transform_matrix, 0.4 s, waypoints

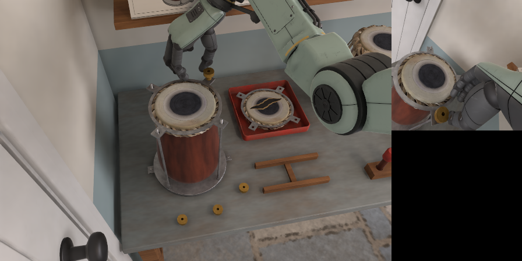R 610 365 290, 4 0 -100, -31 95 -1, 30, tips 17 32 148, 31 80 150, 8 81 150, -14 48 80. Base. Camera 32 329 795, 61 4 -79, 2 -100 -3
matrix: -0.948 -0.315 0.036 0.610 -0.315 0.949 0.004 0.365 -0.035 -0.007 -0.999 0.290; gripper: 0.030; thumb: 0.017 0.032 0.148; index: 0.031 0.080 0.150; middle: 0.008 0.081 0.150; ring: -0.014 0.048 0.080
base: 0.000 0.000 0.000

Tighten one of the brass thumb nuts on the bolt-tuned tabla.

matrix: -0.949 -0.313 0.039 0.590 -0.313 0.950 0.010 0.338 -0.041 -0.003 -0.999 0.289; gripper: 0.031; thumb: 0.022 0.031 0.149; index: 0.031 0.079 0.150
